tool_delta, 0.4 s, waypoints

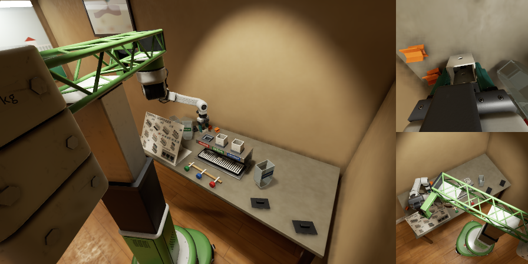R -14 834 1290, 0 100 0, -77 0 -64, 60. Base. Camera 890, -4 55 83, 100 8 0

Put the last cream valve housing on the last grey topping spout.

R500500485500500498489 B500500500
